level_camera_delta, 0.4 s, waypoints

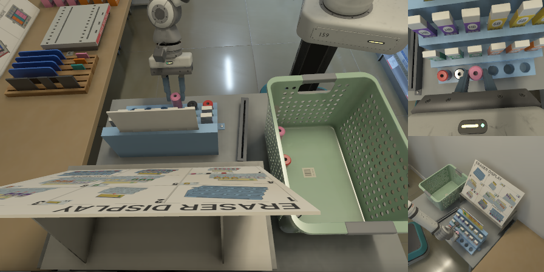R -122 537 451, -1 90 -43, -100 0 2, 30. Camera 1427, -6 86 50, 100 7 0

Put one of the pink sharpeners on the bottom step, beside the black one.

R498506499501498500470
